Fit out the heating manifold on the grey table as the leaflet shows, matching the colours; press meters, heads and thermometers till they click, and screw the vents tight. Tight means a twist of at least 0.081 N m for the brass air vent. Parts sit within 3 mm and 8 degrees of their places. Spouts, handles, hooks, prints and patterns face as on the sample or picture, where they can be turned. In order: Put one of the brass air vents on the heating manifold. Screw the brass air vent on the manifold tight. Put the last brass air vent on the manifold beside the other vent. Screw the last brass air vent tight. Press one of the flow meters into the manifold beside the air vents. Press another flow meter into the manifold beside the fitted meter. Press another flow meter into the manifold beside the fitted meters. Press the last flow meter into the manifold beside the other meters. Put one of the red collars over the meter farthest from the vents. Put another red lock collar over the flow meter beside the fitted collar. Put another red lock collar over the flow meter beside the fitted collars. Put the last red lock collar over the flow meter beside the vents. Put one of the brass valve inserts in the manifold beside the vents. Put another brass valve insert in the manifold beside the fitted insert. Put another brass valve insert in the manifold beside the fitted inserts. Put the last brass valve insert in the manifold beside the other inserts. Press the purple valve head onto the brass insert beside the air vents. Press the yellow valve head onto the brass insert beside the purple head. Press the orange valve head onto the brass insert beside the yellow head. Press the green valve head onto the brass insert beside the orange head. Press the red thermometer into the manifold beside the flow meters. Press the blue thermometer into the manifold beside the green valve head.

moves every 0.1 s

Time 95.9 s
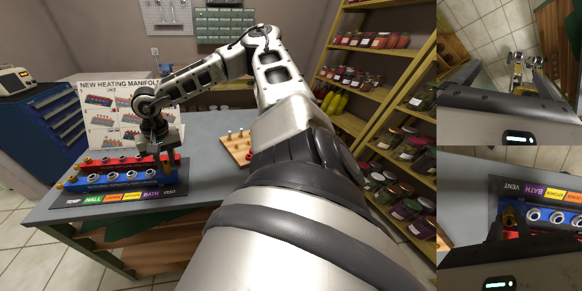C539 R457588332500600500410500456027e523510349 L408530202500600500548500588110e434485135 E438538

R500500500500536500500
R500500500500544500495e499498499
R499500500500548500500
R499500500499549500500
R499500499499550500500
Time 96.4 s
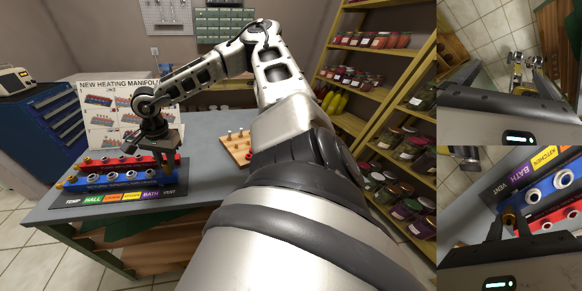C539 R457588333500600500405500532027e523507348 L408530201500600500548500588110e434485135 E438538

R498500498500550500500e498497499
R498499499500549500500
R498499500500548500500
R498499500500539500500
R498499501500527500500
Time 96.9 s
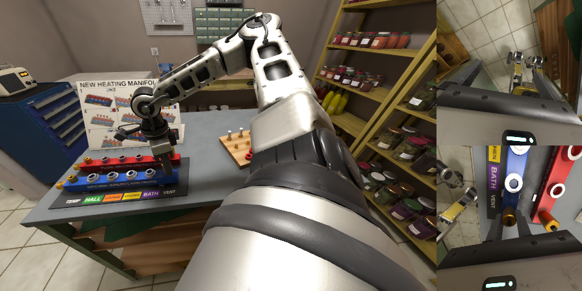C539 R457588332500600500459500591027e522505347 L408530202500600500548500588110e434485135 E438538

R499499502500517500500
R499500502500509500500
hold
hold
R498500501500514501500
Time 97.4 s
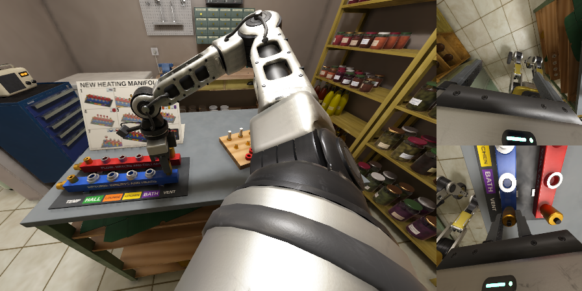C539 R457588332501600500473500596027e522504347 L408530202500600500548500588110e434485135 E438538

R498500501500528501500
R499500502500539500500e499497499
R500499502500545499500
R499500502500549500500
R498500502500549500505
